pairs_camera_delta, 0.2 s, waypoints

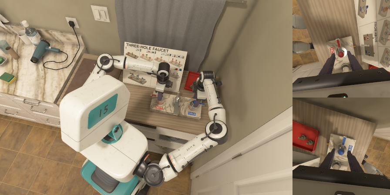R 311 24 1137, 1 50 87, -11 86 -50, 50. L 95 -17 1163, 1 50 86, 30 -83 48, 50. Base. Camera 1115, -1 -50 -86

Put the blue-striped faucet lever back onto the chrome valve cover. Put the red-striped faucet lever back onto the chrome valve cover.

R: position x=+0 y=-13 z=-45 rotation rx=-0.1 ry=-0.1 rz=+0.0 | L: position x=-6 y=-13 z=-43 rotation rx=-0.1 ry=+0.0 rz=-0.1 | base forward=+0 left=+0 turn_left=+0.0
